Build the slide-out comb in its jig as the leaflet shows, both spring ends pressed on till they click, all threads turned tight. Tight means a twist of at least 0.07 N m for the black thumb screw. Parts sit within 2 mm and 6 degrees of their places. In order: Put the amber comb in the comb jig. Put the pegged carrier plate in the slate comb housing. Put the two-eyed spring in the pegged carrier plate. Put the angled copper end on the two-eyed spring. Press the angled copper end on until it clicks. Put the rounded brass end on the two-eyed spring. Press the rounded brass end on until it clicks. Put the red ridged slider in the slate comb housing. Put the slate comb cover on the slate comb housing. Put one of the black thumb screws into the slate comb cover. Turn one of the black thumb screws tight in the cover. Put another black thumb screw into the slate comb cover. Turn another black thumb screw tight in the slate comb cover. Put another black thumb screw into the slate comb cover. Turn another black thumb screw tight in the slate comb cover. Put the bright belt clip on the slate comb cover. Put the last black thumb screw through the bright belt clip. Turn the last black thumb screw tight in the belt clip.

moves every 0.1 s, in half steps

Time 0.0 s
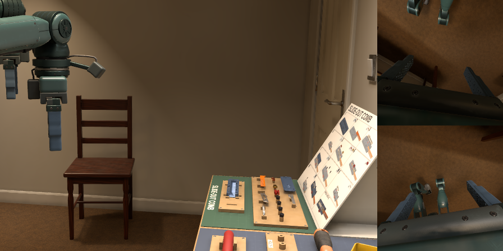C510 R436548464501600500531500405110e403507397 L388535537500600500469500595110e334499587

hold
B503500499
B510502495
B519503489
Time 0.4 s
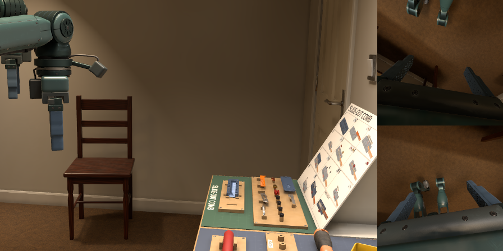C510 R438548464501600500530500405110e404507398 L391535538500600500470500596110e335499588

B530505483
B539506478
B547507474
B554508470
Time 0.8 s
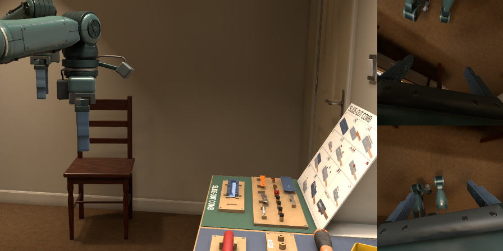C510 R452548464501600500523500403110e413507400 L410535541500600500477500597110e356499594

B561509467
B566509464
B568509463
B570510461
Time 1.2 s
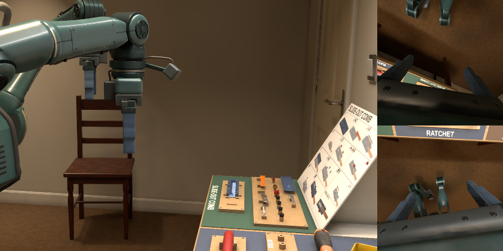C510 R475548462501600500513500401110e429507402 L442535543500600500487500599110e392499601

B570510461
B570510462
B567509463
B563508465
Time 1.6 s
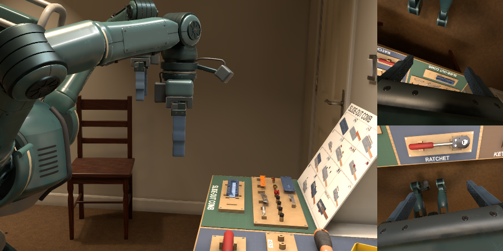C510 R499548457500600500502500400110e446507403 L475535541500600500498500600110e432499605

B557508468
B550507472
B542507477
B534505482
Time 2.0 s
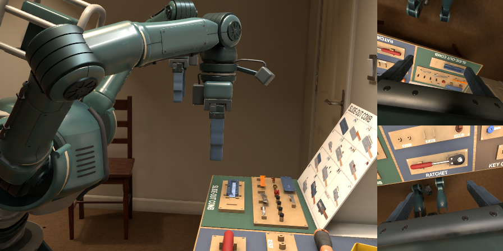C510 R515548452500600500494500400110e459507402 L497535538500600500506500600110e462499604

B524504486
B514502491
hold
hold
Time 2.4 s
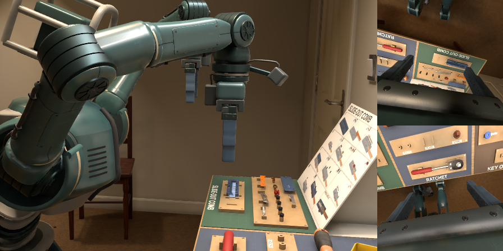C510 R519548450500600500492500400110e463507402 L503535537500600500508500600110e472499603

hold
hold
hold
L515510514500510500500
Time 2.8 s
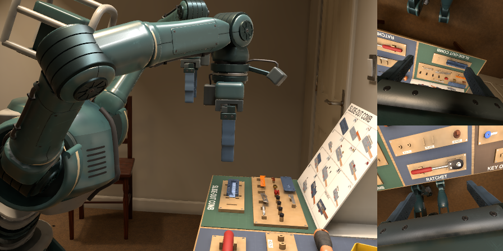C510 R519548451500600500492500400110e463507402 L503535537500600500509500600110e471499604

L532520529500524500500
L556536549500540500500
L573544563500550500500
L583552572500558500500e528554536
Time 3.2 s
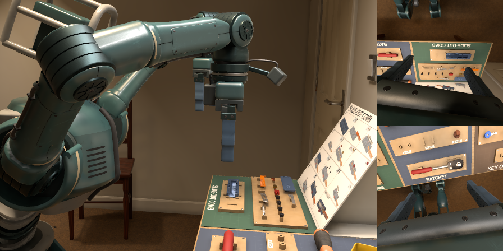C510 R519548451500600500492500400110e463507402 L516542548500600500538500592110e477507609

L585554574500560500500e523552530
L587554575500562500500e522552526
L587554575500562500500e521550522
L585560574500562498500e520546517
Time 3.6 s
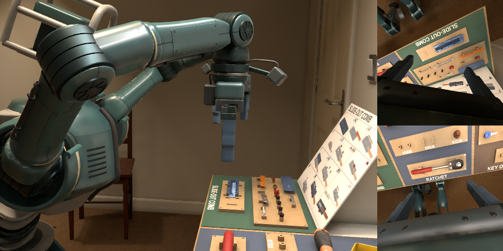C510 R519548451500600500492500400110e463507402 L534554563499600499574501567110e482518615

L581566572500562498500e521544514
L578574569500564498500e522544510
L573582563502564499500e521542505
L564592557500562498500
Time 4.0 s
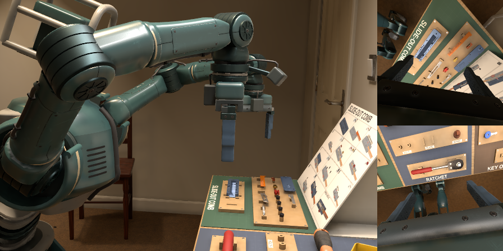C510 R519548451500600500492500400110e463507402 L550570577499600500596501527110e486527617

L556598549500560498500
L544594538500556498500
L533584527500548500500
L521558515500532500500
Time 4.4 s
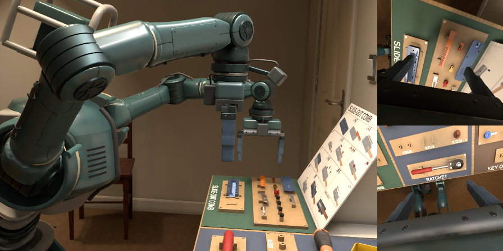C510 R519548451500600500492500400110e463507402 L558589584499600500600501490110e490536618

L512534509500518498500e504508499
L505514503500508498500
hold
hold
L500500498500500500500
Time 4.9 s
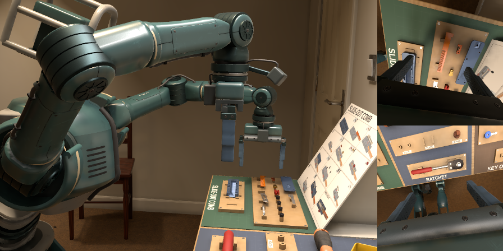C510 R519548451500600500492500400110e463507402 L559592585500600500599500485110e491538617

L500502498500500500460
L504516501500500500460
L506530501500498500460
L508538502500498500460
